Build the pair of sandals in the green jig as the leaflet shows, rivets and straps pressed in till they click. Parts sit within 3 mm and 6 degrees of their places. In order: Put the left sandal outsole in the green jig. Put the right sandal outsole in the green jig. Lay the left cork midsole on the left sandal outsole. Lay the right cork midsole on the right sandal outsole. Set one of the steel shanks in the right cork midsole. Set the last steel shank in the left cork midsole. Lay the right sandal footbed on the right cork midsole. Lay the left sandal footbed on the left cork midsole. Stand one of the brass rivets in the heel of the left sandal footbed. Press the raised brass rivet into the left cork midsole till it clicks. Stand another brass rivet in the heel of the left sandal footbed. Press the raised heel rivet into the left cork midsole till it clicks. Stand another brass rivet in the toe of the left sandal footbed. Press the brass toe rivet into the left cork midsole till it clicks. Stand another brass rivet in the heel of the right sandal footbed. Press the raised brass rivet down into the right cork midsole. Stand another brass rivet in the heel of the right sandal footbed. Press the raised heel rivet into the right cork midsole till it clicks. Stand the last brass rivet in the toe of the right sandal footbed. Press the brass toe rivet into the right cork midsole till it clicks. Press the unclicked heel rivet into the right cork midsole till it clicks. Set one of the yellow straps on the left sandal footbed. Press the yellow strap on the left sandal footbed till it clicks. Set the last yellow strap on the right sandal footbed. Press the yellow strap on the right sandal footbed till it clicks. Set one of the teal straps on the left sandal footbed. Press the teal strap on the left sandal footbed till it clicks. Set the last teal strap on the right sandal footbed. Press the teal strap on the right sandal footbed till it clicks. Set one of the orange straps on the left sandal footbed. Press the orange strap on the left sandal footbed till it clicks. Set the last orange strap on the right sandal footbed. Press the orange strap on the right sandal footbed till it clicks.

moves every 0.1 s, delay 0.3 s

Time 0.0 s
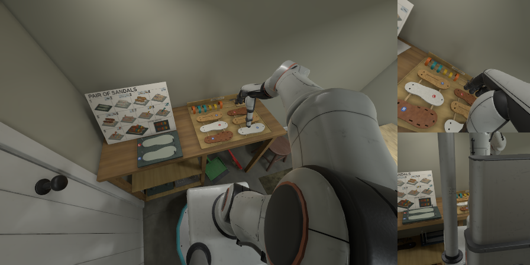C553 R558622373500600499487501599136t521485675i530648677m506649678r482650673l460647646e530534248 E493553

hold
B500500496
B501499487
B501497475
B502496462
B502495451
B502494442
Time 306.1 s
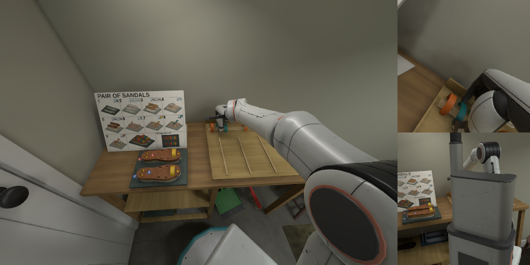C546 R532640394499599512494488599026t522533676i521600678m509561597r486557587l470557578e549540259 E543546

R498468497m500501496r499501496l500501497
R489470488
R479475477
R470485468m500502498r500502498l500501499
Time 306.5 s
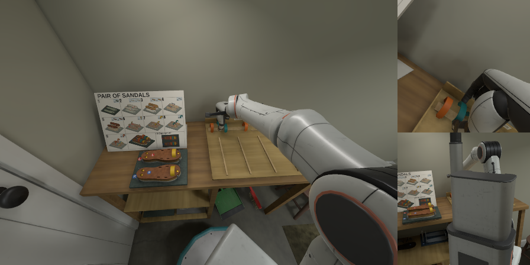C546 R532633394499599513494487599026t522533676i521600678m509561593r486558583l470558575e549539256 E543546

R465494463
R462500462
R461500462
R461500463499499500500
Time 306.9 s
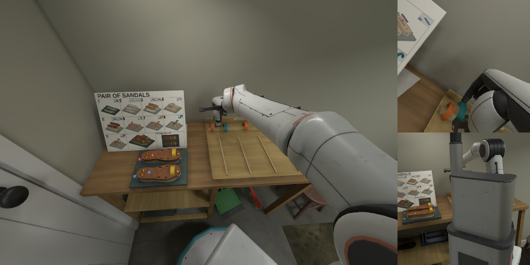C546 R523623386499599513494487599027t522533676i521600678m509563590r486559580l469559573e549536247 E543546

R460500464
R458501466
R458501468499499501500
R456500470
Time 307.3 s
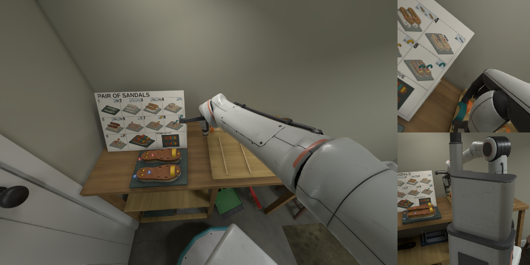C546 R507623370500599514494486599027t522533676i521600678m509564589r486560580l469559573e549534235 E543546

R454500471498499501500
R456501474
R458502476
R464506480
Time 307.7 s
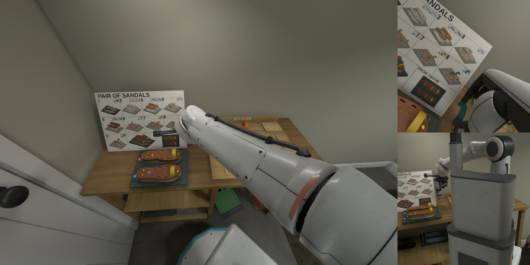C546 R489623356499599514493486599027t522533676i521600678m509564589r486560580l469559573e549534231 E543546

R472509484
R483513490499499501500
R492514495
R498509499
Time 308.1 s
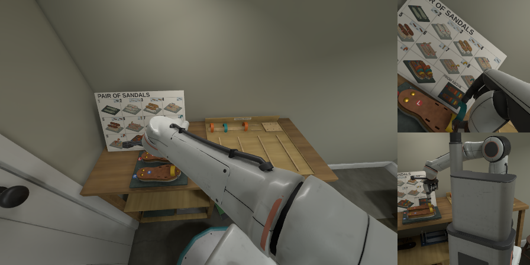C546 R471624346500599513493487599027t522533676i521600678m509564589r486560580l469559573e547534233 E543546

R500503499
hold
hold
R501499500
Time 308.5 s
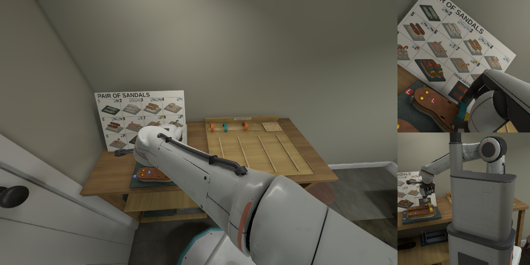C546 R466629343499599512492488599027t522533676i521600678m509564589r486560580l469559573e544534234 E543546

hold
R502499500
R502499501
hold
R501500500
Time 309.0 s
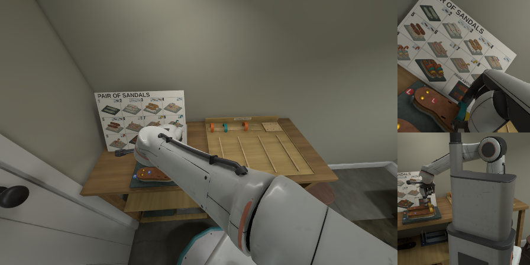C546 R466629343499599512492488599027t522533676i521600678m509564589r486560580l469559573e544534234 E543546

hold
hold
R501501499
R501503499500499500500
R500504499
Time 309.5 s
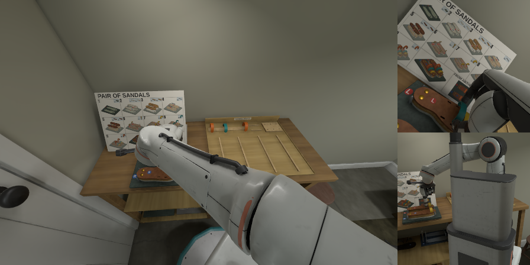C546 R466629343499599512492488599027t522533676i521600678m509564589r486560580l469559573e544534234 E543546

R501504500
R501504500
R501504500
R501504500
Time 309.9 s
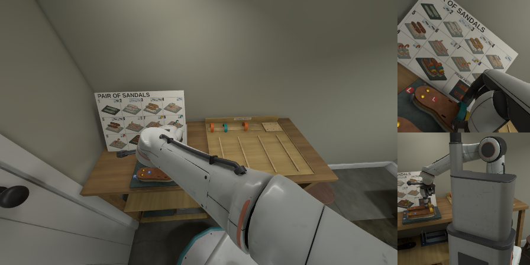C546 R466631343499599512491488599028t522533676i521600678m509564589r486560580l469559573e544535235 E543546

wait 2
Rt500511498i501490498
Rt500501500i500499500
Rt500499500i500501500
Rt500499500i500502500
Rt500498500i500502500
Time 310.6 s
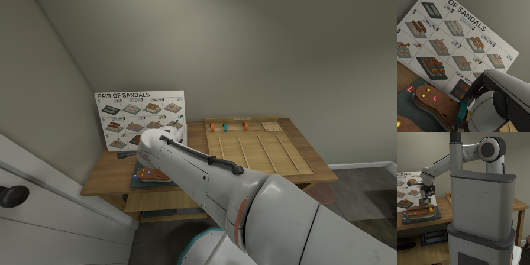C546 R466632343499599512491488599030t522531677i521601678m509564589r486560580l469559573e544535235 E543546

Rt500498500i500502500
Rt500498500i500502500
hold
R501497500i500499500
R501494500499500500500t500499500i500499500m500498505r500498503l500499502
R501491501496500499500i500500501m500499508r500498509l501497507
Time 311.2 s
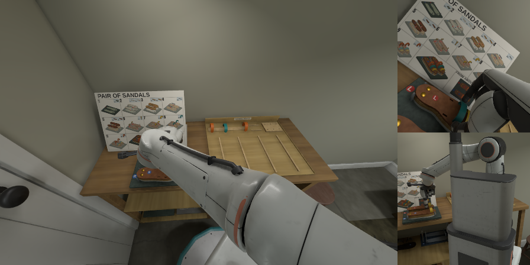C546 R466632343499599512491488599034t522529677i521604678m509564589r486560580l469559573e544535235 E543546

R501489502494500499500t499499500i500501500m500499508l500498505
R500489501494500500500i500501500m500500509r500499505l501498507
R500489501495500500500m500500508r500500503l501499506
R501492500m500499507r500500503l501498504
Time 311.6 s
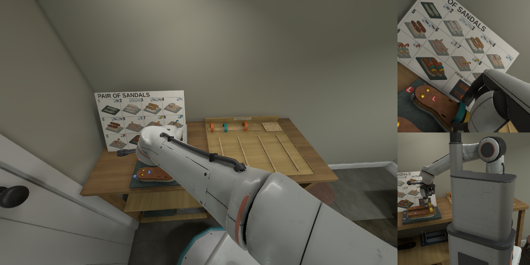C546 R466630343500600509491491599034t522528677i521604678m509563593r486558583l469558575e543535235 E543546

R501496500499500500500m500500503r500500503l501500502
Rm500500502r500500503l501500501
Rr500500503
Rl500500501
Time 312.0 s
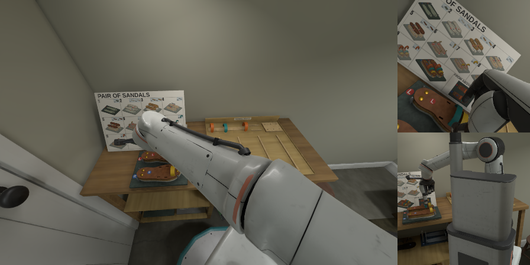C546 R466626343500600502491498600034t521528677i521605678m509562604r486558590l469555583e543535237 E543546

Rt500506500i500495500
Rt500512500i500489500
Rt500512500i500489500
Rt500511500i500488500
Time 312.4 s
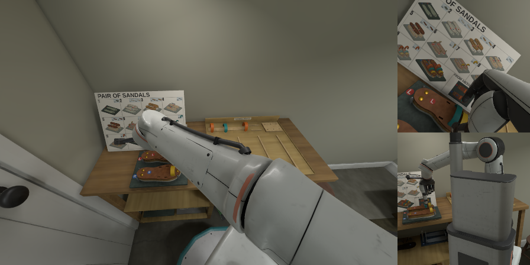C546 R466626343500600502491498600034t521528677i521605678m509562605r486557593l470556584e543535237 E543546

Rt500499500i500499500
Rt501511497i502488497m500500498r500500498l501500498
Rt500501500i500498500m499500501r500499500l501500500
Rt500503500i500497500r500500501
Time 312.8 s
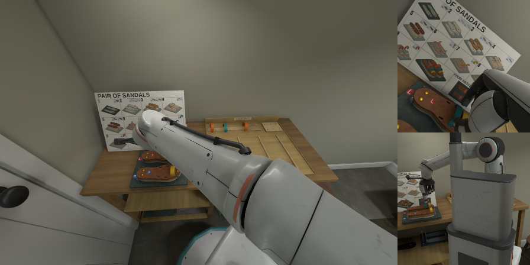C546 R466626343500600502491498600016t521540677i521594678m509562605r486557594l470556585e543535237 E543546

Rt499499501l500500501
Rt500501500i500499500
Rt502520494i503481494m500500497r500500497l500500498
Rt500501500i500500501m501500500r499500500l501500500
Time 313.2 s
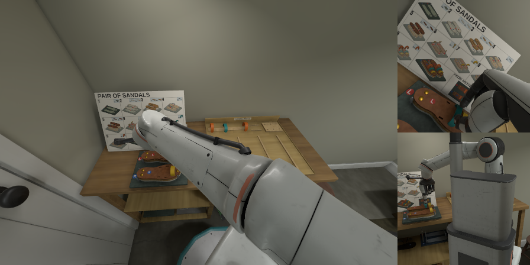C546 R466626343500600502491498600010t522544676i522588678m509562606r486557594l470556584e543535237 E543546

Rt500507498i500495498m500500499r500500499l500500499
Rt501517494i502485494m500500497r500501497l500501498
Rt500499501i500499500m499500500r500500501l500500501
Rt501507498i501492498m500500498r500500498l500500498
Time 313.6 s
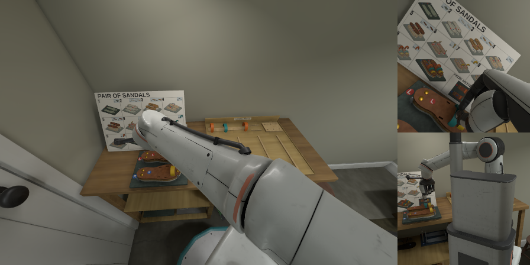C546 R466626343500600502491498600000t522553674i523580676m509562605r486557593l470556584e543535237 E543546

Rt499489504i498511504m500500503r500500503l500499502
Ri498511503
Rt499490503i498511503r500500502
Rl501500501
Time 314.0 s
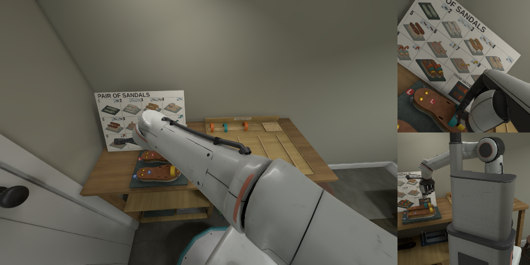C546 R466626343500600502491498600000t522556674i524576675m509562603r486557592l469556583e543535237 E543546

Ri500501500
hold
R501500499
R501503499
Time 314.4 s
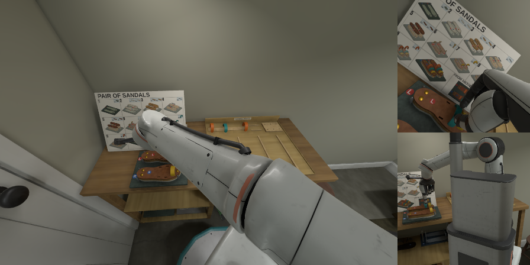C546 R466626343500600502491498600006t521547677i522586678m509562606r486557594l470555585e543535237 E543546

R501506499
R501508499
R501511499
R501515499
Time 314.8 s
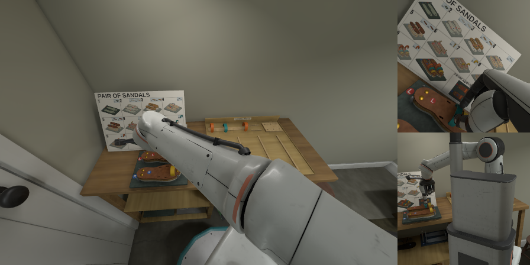C546 R466627343500600502491498600006t521547677i522586678m509562606r486557594l470555585e543535237 E543546

R502518498t501500500
R502521498
R502522498t502502500i500499500
Rt502507499i501494499m500499498r500500498l500501498
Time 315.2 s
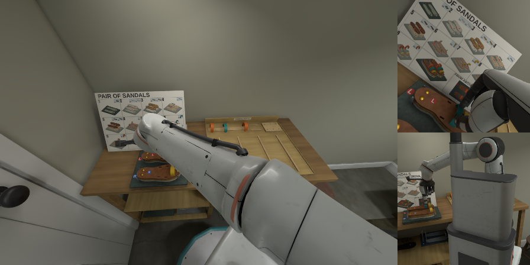C546 R466628344499600503491497600007t520546677i522587678m509562606r486557594l470555585e542535237 E543546

R503516498m500499496r500500497l500501497
R502507499m500500495r500500496
R502500500l500500498
R502495500m500500498l500500498
R501493499m500500498r500501498
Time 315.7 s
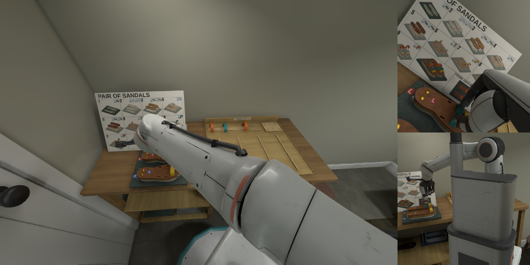C546 R466628344499600503491497600006t520547676i522587678m509562604r486557592l470556583e542535237 E543546

R501495499i500496499m500500498r500501498l501500498
Rt500495501i499505501m500500503r500500503l501499504
Rm500500503r500498504l501499504
Rm500500503l500500503
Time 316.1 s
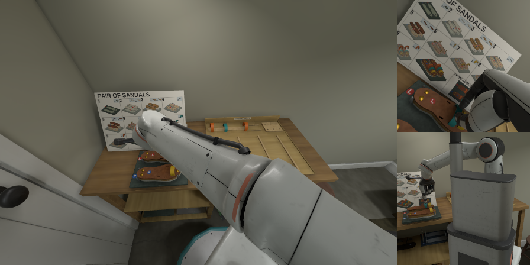C546 R466626343500600502491498600000t522552675i523582677m509562600r486557589l469556581e543535237 E543546

R504497501t500493500i499506500m500500503r500500502l500500502
R509494504t500489500i499511500l500500501
R517492507t500484500i499516500
R525494511t500482500i500518500
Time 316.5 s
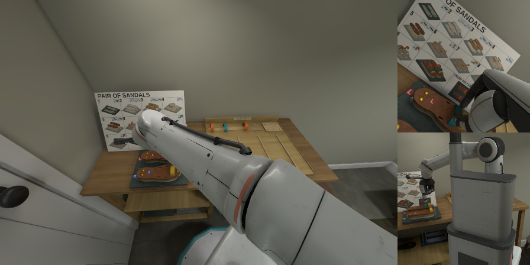C546 R466626343500600502491498600005t522547676i522586678m509562603r486556592l470555584e543535236 E543546

R533497514501500500500
R540499517t500493500
R545500520502500500500
R546499522503501500500
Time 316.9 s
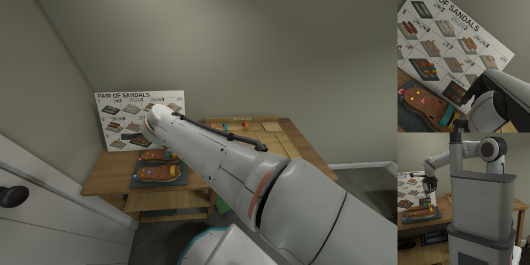C546 R473623347500600502491498600028t522532676i522601678m509562605r486557593l470555585e545534235 E543546

R547499523
R545499525502501500500
R545499527503501499500
R544499528504501499500
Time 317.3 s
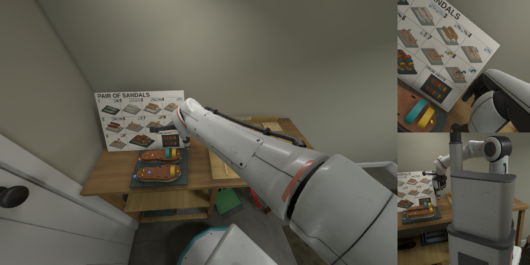C546 R491623356499600504491496600039t522525676i522608678m509562605r486557593l470555585e549534233 E543546

R543499530
R542500531503500500500
R541500532503501500500
R540499533503501499500
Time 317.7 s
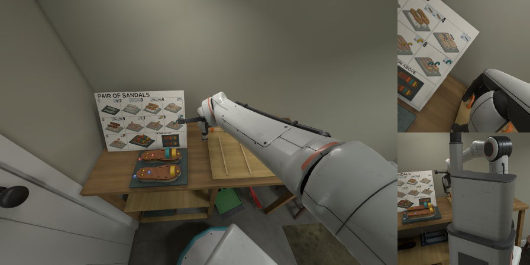C546 R510623368499600507492493599039t522525676i522608678m509562605r486557593l470555585e549534235 E543546

R539500532503501499500
R537503531
R531509525
R521518517
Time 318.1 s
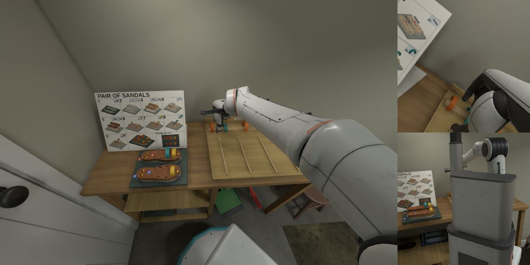C546 R528623382499600510493490599039t522525676i522608678m509562605r486557593l470555585e550536244 E543546

R511521508502500500500
R504520503
R500514499
hold
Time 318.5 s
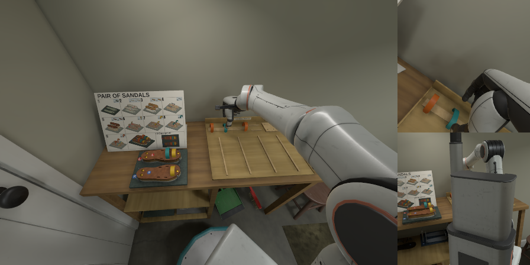C546 R541628394499599511493489599039t522525676i522608678m509562605r486557593l470555585e551538255 E543546

hold
hold
hold
hold
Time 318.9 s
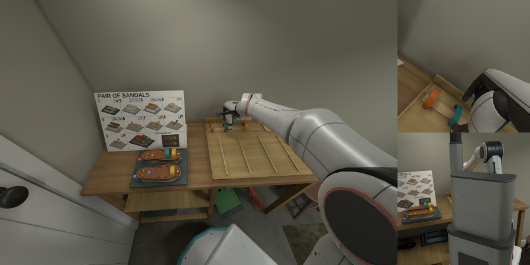C546 R542634395499599512493488599039t522525676i522608678m509562605r486557593l470555585e552539257 E543546

hold
R499499498
hold
hold
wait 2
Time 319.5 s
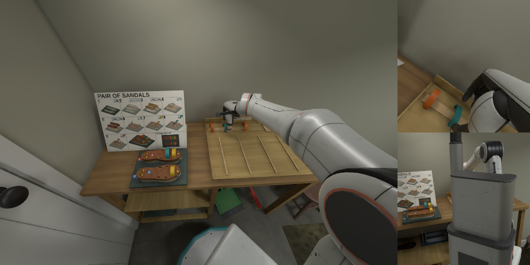C546 R542634395499599512493488599039t522525676i522608678m509562605r486557593l470555585e552539257 E543546

R501500499
R501503500
R501507501499501500500
R500510501
R500510500
R501509499
